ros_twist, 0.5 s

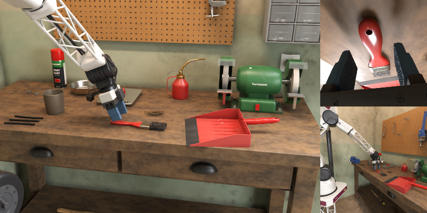R 557 292 44, 25 -26 -93, 74 67 0, 57. Camera -22 -847 551, 52 78 -35, 83 -56 0

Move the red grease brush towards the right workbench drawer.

twist: {linear: {x: 0.011, y: -0.014, z: -0.052}, angular: {x: -0.01, y: 0.01, z: -0.02}}
gripper: {position: 0.057}
